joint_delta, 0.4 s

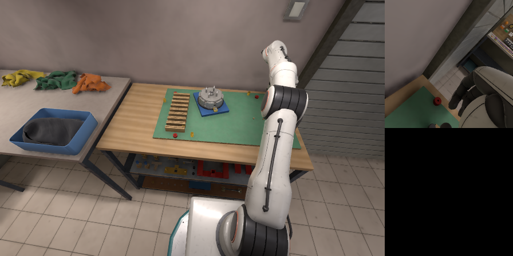R joints 12 55 45 -60 79 54, 818 -282 867, 0 -1 -100, 21 -98 1, 16, tips 25 40 155, 25 94 157, 9 62 105, -14 57 94, -30 55 85. Torso joints 406. Base. Head 5 52. Camera 18 162 1466, 62 6 -78, 9 -100 0

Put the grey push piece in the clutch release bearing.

R500518505493484529500t500499500i500500500m500500500r500501499l500500500 B500500500
